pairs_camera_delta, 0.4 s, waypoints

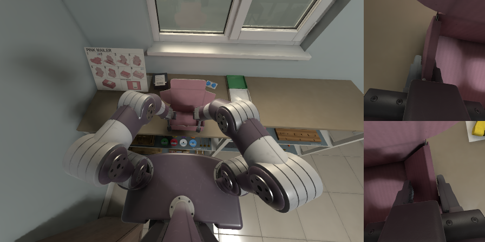R 131 -31 822, 16 2 99, 99 0 -16, 45. L -81 -29 854, 2 7 100, 100 6 -2, 13. Base. Camera 752, 0 -49 -87

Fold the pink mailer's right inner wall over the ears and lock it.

R: position x=+0 y=+3 z=+2 rotation rx=-0.1 ry=+0.0 rz=+0.0 grip=-1 | L: position x=+2 y=-3 z=-3 rotation rx=+1.1 ry=+0.0 rz=+0.6 grip=+37 | base forward=+0 left=+0 turn_left=+0.0
